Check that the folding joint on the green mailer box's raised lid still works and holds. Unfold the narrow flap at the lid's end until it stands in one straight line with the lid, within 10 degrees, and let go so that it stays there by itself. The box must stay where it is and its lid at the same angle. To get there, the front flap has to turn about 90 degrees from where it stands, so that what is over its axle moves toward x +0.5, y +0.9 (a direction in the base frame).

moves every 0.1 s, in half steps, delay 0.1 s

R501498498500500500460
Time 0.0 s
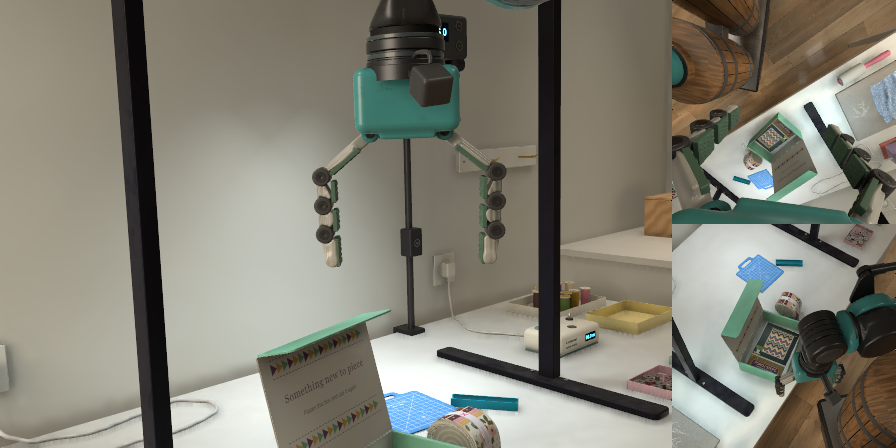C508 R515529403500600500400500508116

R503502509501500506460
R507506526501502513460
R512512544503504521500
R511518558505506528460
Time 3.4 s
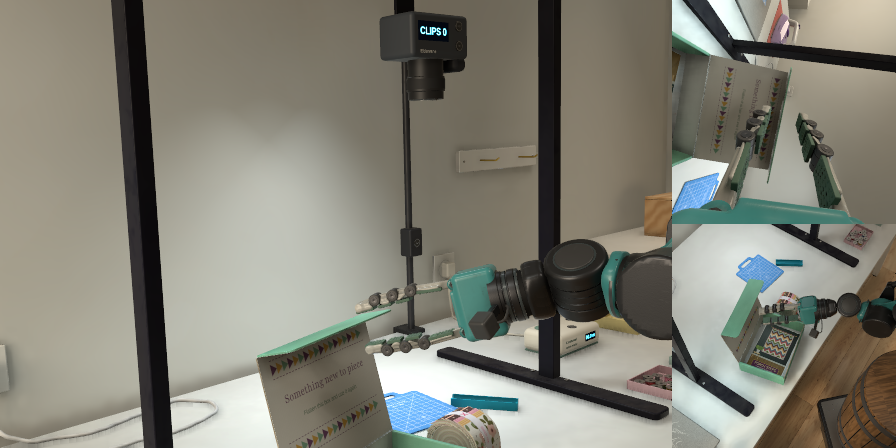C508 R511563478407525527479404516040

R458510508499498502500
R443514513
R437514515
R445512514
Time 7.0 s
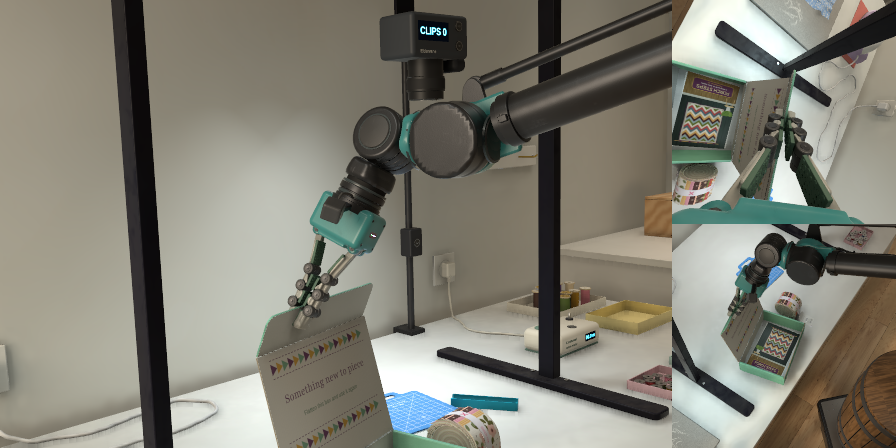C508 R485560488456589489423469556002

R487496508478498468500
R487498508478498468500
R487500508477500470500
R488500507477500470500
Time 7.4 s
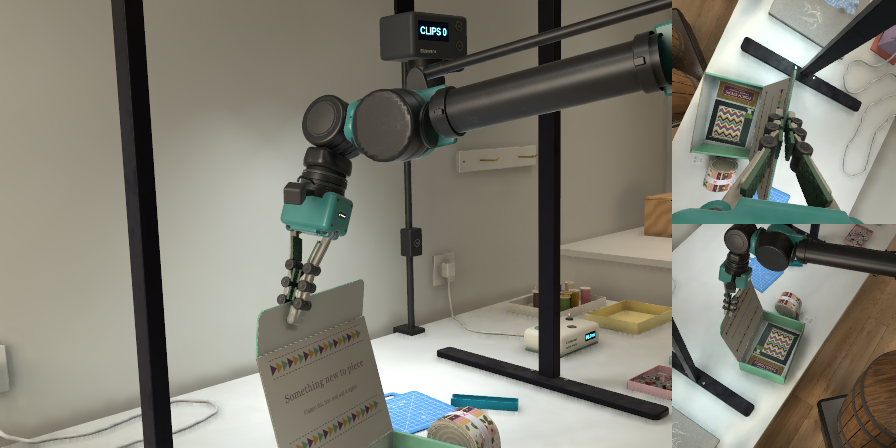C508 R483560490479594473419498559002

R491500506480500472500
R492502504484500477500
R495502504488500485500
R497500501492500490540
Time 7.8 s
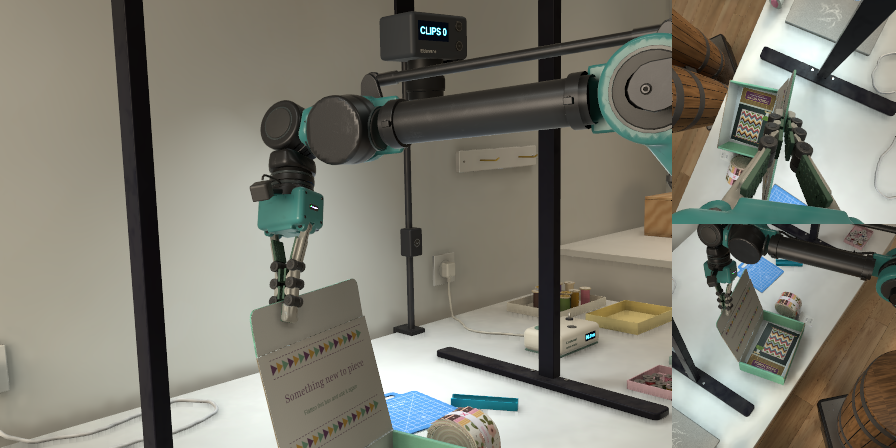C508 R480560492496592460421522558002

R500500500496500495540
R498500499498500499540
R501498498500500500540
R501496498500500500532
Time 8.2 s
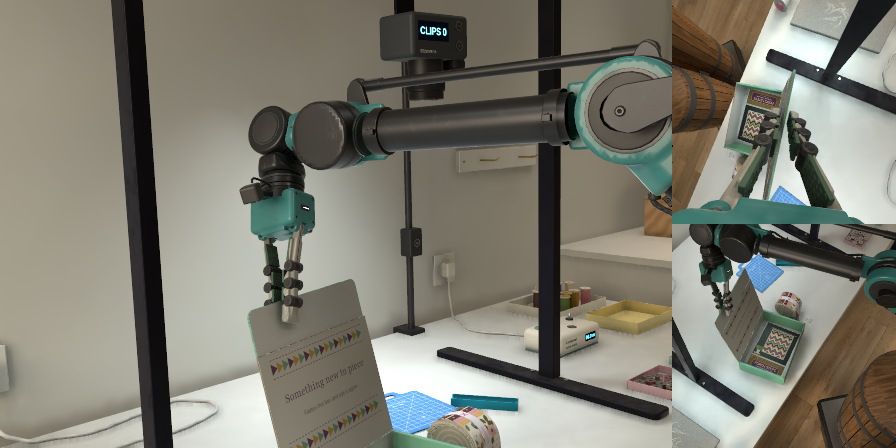C508 R480561492500591458422526557025

hold
hold
hold
hold
R496488495498500503540
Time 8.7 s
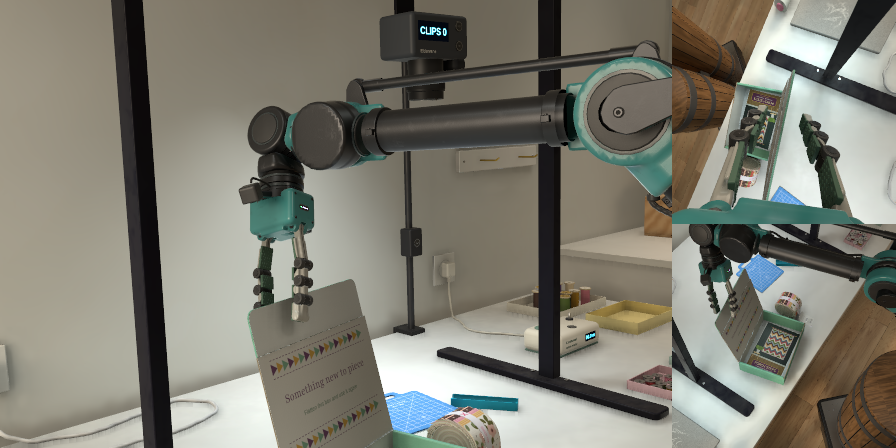C508 R480561492500591458422526557050

R491476492494502506540
R485462487490504508540
R480454487486504510540
R477450487485504512536
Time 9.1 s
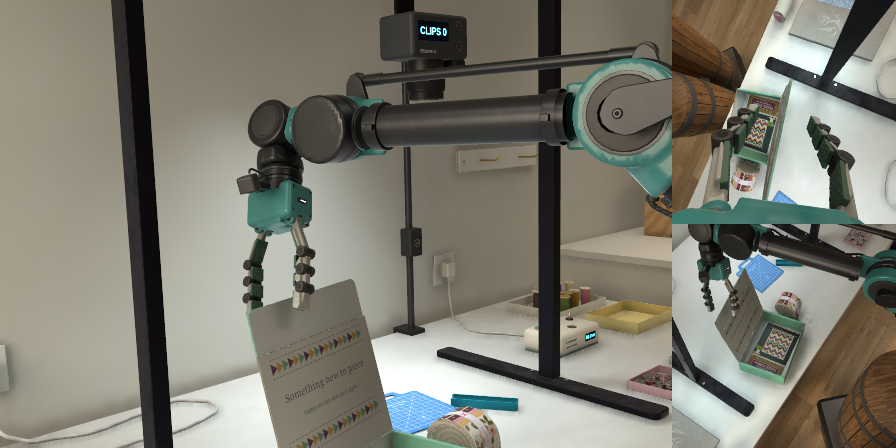C508 R477555490495588453422526557087

R477450487486504510500
R482458488489504509500
R487468491490504508500
R496480495
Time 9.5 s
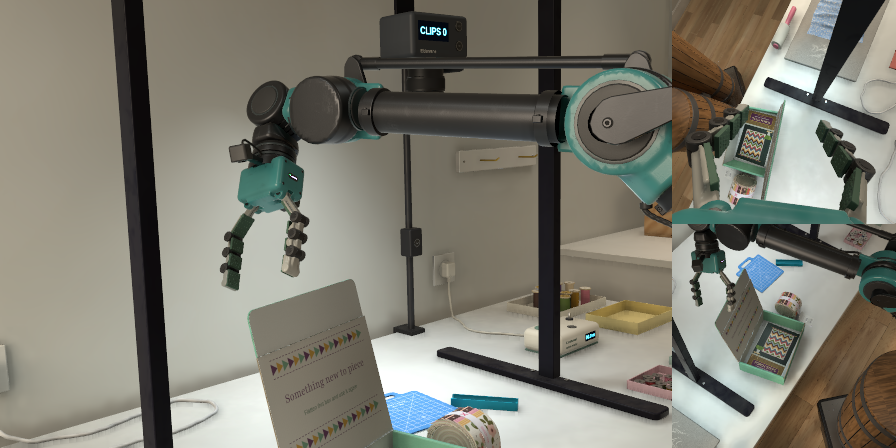C508 R472546488488583445422526556109

R499492497
hold
hold
hold
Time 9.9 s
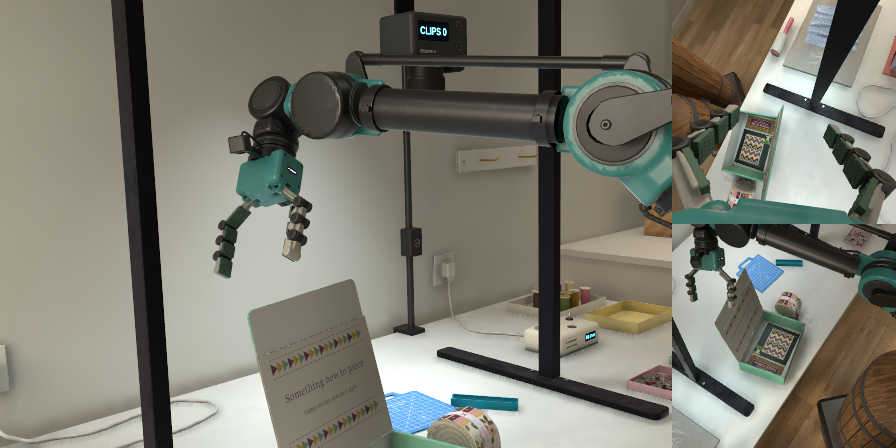C508 R472545488487582444422526557116

hold
hold
hold
hold
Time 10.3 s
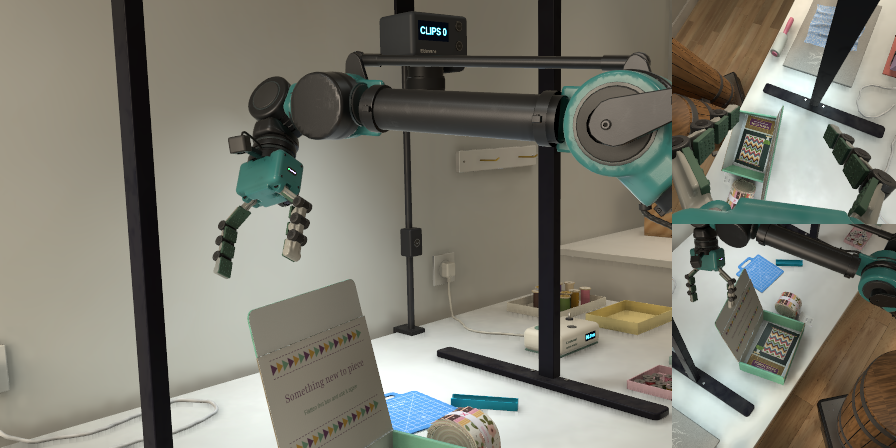C508 R472545488487582444422526557116

hold
hold
hold
hold
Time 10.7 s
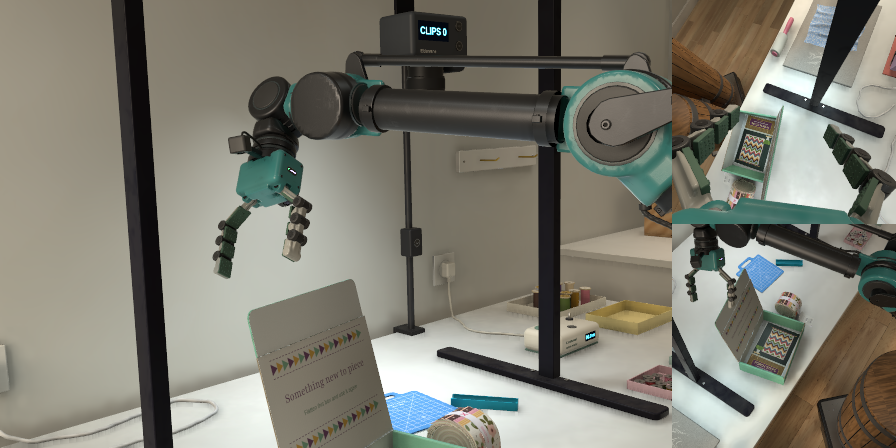C508 R472545488487582444422526557116

done
